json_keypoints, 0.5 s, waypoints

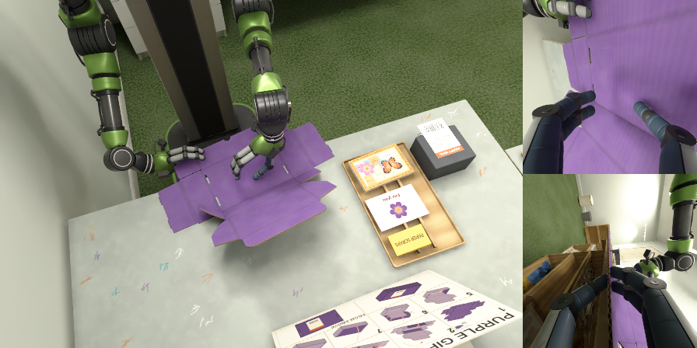R 369 -47 2, 12 99 0, 0 0 100, 0, tips 0 -7 144, 12 7 146, -12 7 146. L 498 66 49, 17 -68 -72, 1 73 -69, 54, tips 0 43 147, 12 -28 147, -12 -28 147. Base. Camera 1008 31 974, -47 7 -88, 29 95 -8
{"right": {"points": [354.8, -166.3, 1.5, 369.4, -47.1, -8.3, 369.4, -47.2, 11.7], "thumb": [0.0, -7.2, 144.3], "index": [11.5, 6.8, 145.7], "middle": [-11.5, 6.9, 146.0]}, "left": {"points": [477.9, 147.1, 135.1, 498.7, 92.8, 23.8, 498.3, 39.0, 74.5], "thumb": [0.0, 43.0, 147.3], "index": [11.5, -28.0, 146.7], "middle": [-11.5, -28.0, 146.8]}, "base": [0.0, 0.0, 0.000]}

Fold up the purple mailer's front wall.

{"right": {"points": [334.6, -163.1, 1.9, 361.4, -46.1, -8.1, 361.5, -46.2, 11.9], "thumb": [0.0, 12.8, 133.3], "index": [11.5, -8.7, 137.8], "middle": [-11.5, -9.5, 137.3]}, "left": {"points": [477.5, 146.3, 120.7, 498.3, 87.3, 14.0, 498.0, 43.4, 55.2], "thumb": [0.0, 29.5, 145.8], "index": [11.5, -27.9, 146.7], "middle": [-11.5, -28.3, 147.0]}, "base": [0.0, -0.1, 0.000]}
